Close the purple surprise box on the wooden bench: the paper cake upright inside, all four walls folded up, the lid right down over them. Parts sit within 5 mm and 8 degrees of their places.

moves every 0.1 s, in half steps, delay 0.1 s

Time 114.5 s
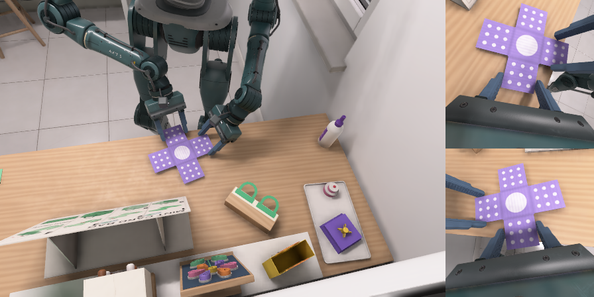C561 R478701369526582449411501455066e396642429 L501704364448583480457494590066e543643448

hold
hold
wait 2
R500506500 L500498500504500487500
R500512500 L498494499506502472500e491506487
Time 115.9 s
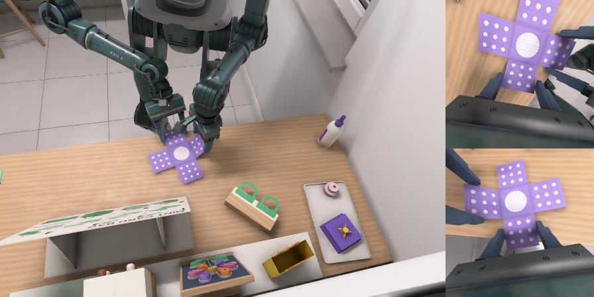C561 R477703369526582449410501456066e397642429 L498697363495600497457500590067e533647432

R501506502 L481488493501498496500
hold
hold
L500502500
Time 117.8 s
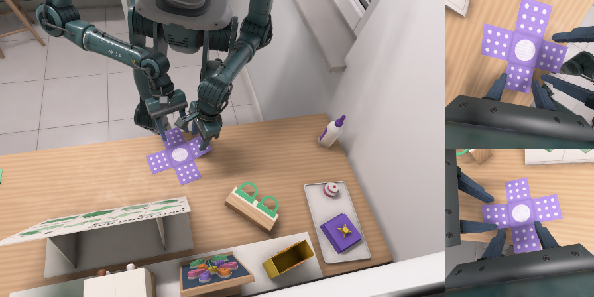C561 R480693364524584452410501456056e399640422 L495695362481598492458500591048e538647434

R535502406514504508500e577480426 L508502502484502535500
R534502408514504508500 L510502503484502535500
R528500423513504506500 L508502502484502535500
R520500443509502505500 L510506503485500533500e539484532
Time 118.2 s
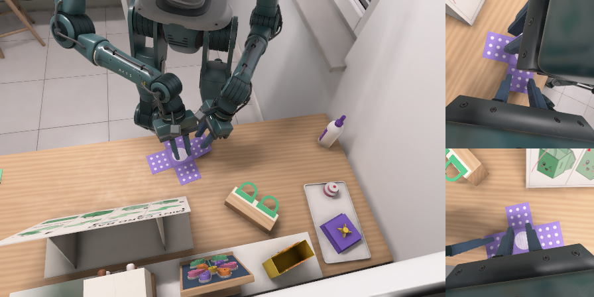C561 R487692344518590461409500459020e414636407 L497696362457589482460499591033e545644443

R511500470 L508520502487500525500
L506538502491500516500
L502548501
L500548500499500502500
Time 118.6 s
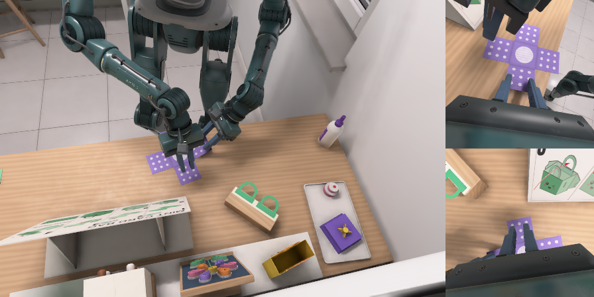C561 R490692337516592465408500460016e421633401 L499700363442577474460500592033e551642447

L500530500
L499520502
hold
hold
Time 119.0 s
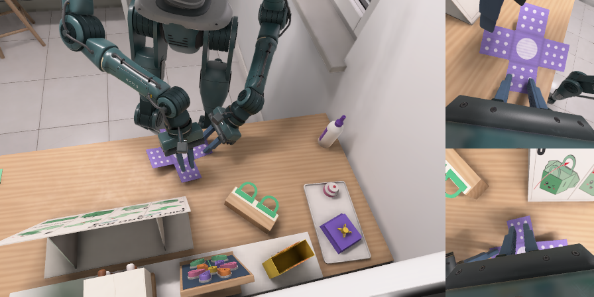C561 R490692337516592464408500460016e421633401 L499704362440576474460500592033e551642447

hold
R508508477
R516518457
R519528445
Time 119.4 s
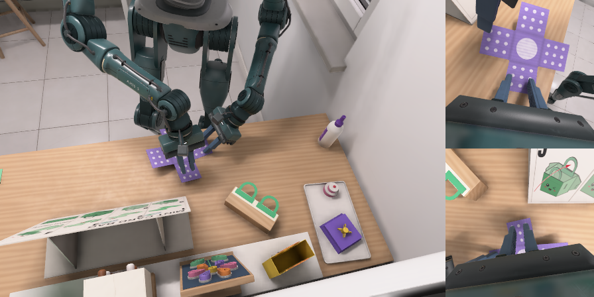C561 R491693334516592464408500460016e422632400 L499704362440576474460500592033e551642447

R518538449500498500500
R511542468
R503540488
R498526499
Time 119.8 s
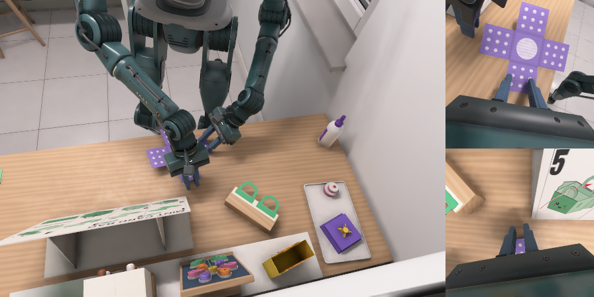C561 R494701326516592464409500459016e434627396 L499704362440576474460500592033e551642447

R499510502
R498502508
R494502515
R494496515
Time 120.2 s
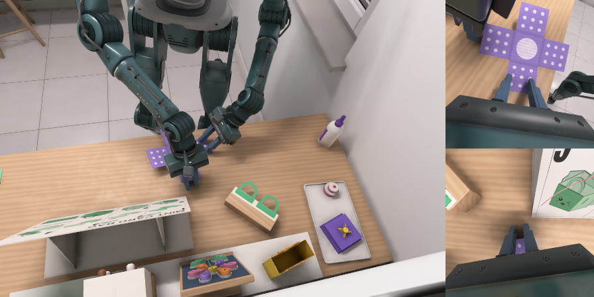C561 R493703327516592464409500459016e434627396 L499704362440576474460500592033e551642447

R493488509
R493486510
R490482514
R493476517
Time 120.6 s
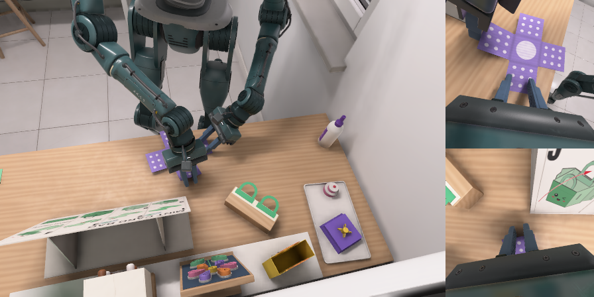C561 R492700329517592464409500459016e430629398 L498704362440576474460500592033e551642446

R490476522
R489476526
R486478529
R486482536
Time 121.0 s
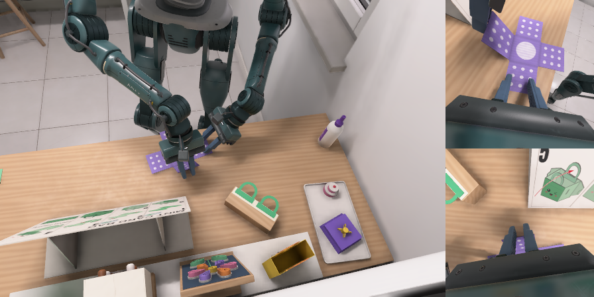C561 R490694333516592463409500459016e424631399 L498704362440576474460500592033e551642446

R483486539
R482494543
R481502545
R481512545500500500500
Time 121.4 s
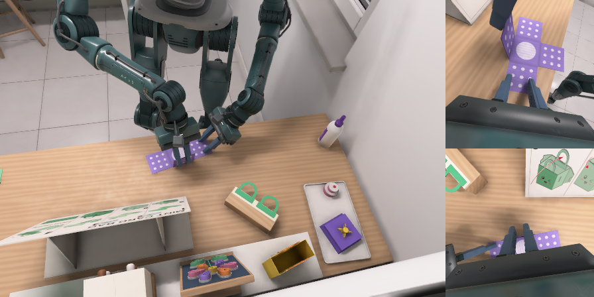C561 R487690341516592464409500459016e417634403 L498704362440576474460500592033e551642446

R480516542
R482526536497500497500
R485534531497500497500e481518538
R489540524496500499500
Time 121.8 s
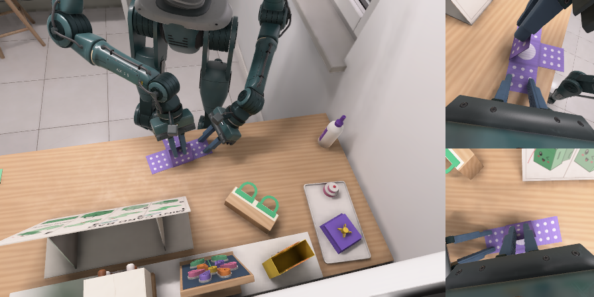C561 R483694350517591462409500459016e410637409 L498704362440576474460500592033e551642446

R494538515496500499500
R496538507
R498532501
R500520500
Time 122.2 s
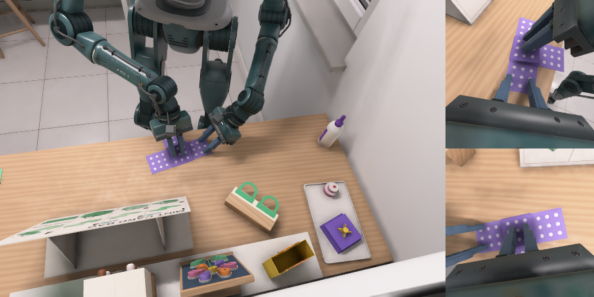C561 R481702353518590460409500459016e409639414 L498704362440576474460500592033e551642446

hold
hold
R495512496
R493512494
R491514493
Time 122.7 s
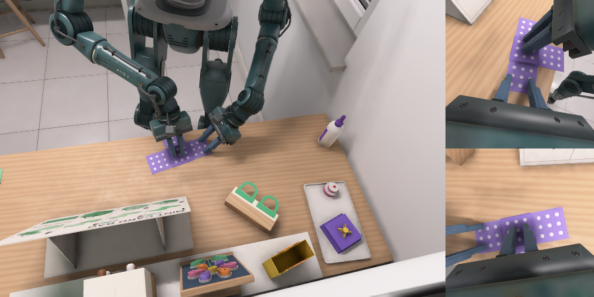C561 R482702353519590460409501459016e409639414 L498704362440575474460500592033e551642446

hold
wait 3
R491512493
R494494492
R496474486
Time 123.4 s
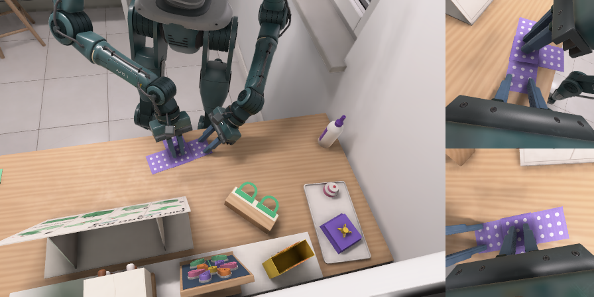C561 R481702353519590460409501459016e409639414 L498704362440575474460500592033e551642446

R506456477503500503500
R512452470505500504500
R517458463506500502500
R517468461506500502500
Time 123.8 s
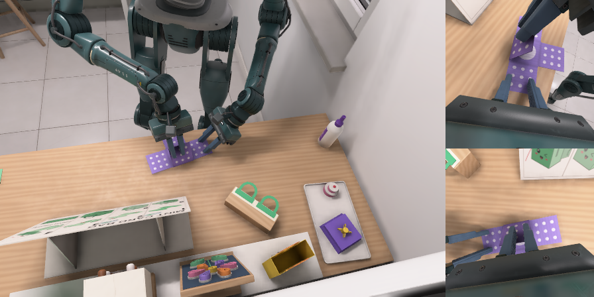C561 R482694348517591462409500459016e409637410 L498704362440576474460500592033e551642446

R520476458
R517478461
R508466477502500501500
R497454503
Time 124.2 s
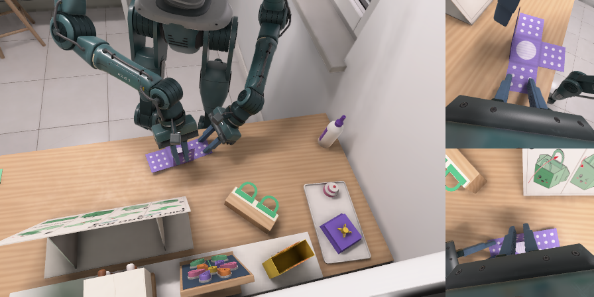C561 R486688341517592464409501459016e415634403 L498704362440576474460500592033e551642447

R480468540
R468496570501500502500e455520541
R462520585509500505500e457524550
R461532587517500507500
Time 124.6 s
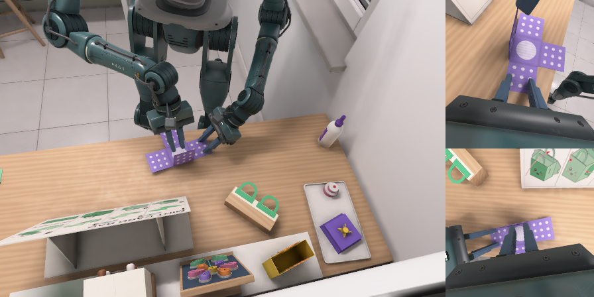C561 R481683350516593465409500459016e409635406 L498704362440576474460500592033e551642446

R462542585522500510500
R462546585526500511500
R462548583526500511500
R463544579526500511500
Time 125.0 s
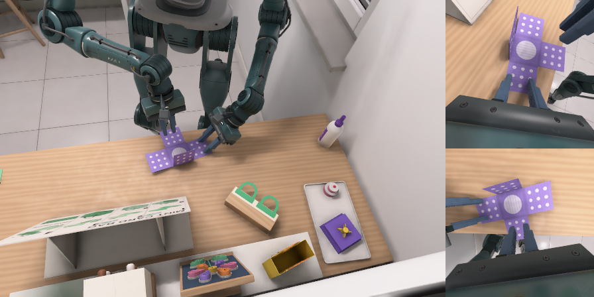C561 R473691368509598481409501459016e403638414 L498704362440576474460500592033e551642446

R469536566522500510500
R478528550517500507500
R489516526509500505500
hold
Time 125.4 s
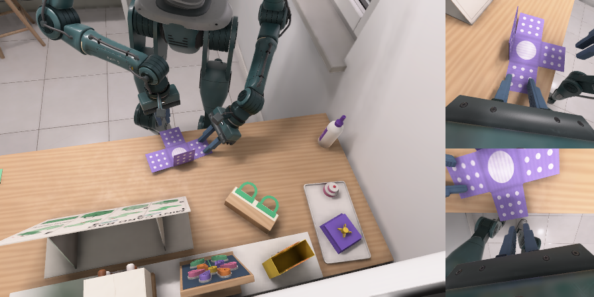C561 R468698381503600494409501459016e399639419 L498704362440576474460500592033e551642446

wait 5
R501502498
hold
hold
hold
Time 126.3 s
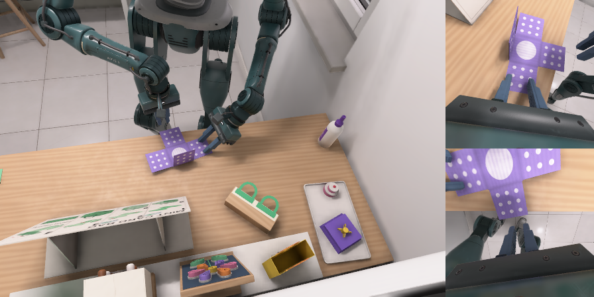C561 R467699381502600494409500459016e400639419 L498704362440576474460500592033e551642446

R501470498
R504440495e498496493
R512424472493500496500
R523432448486500492500
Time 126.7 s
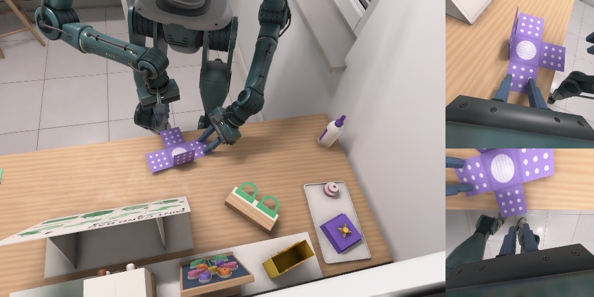C561 R468691381503600494409500459016e399639418 L498704362440576474460500592033e551642446

R533456420478502490500
R542484402472502488500
R545500392468502487500
R543508398468500487500
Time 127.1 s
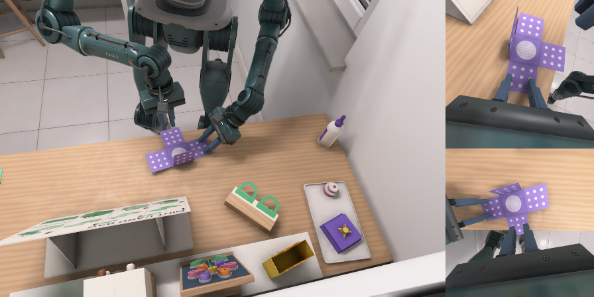C561 R475683364510597477408500460016e402637412 L498704362440576474460500592033e551642446

R530534429478500490500e524504494
R516558459489500495500e521508506
R510548472
R512522470
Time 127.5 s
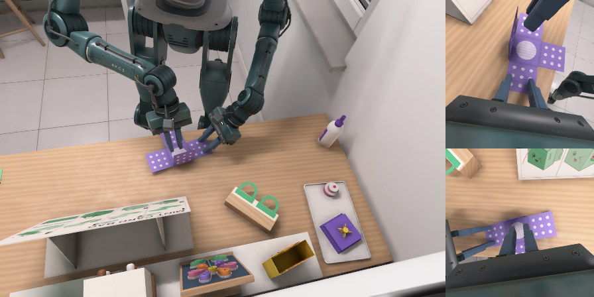C561 R481690350515592465408500460016e408637409 L498704362440576474460500592033e551642447

R510504480
hold
hold
R498502501
